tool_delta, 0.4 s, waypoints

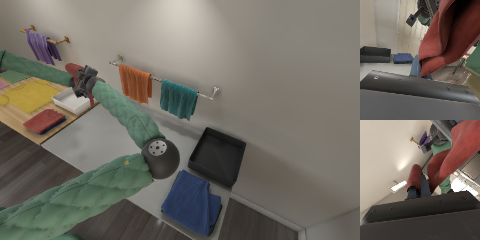R -483 487 806, -68 9 73, -44 74 -51, 6. L -460 630 782, 68 -9 -73, -73 0 -68, 4. Base. Camera 1011, 6 70 71, 100 -9 0

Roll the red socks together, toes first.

R500500500500500577497 L515501500500500500496 B500500500
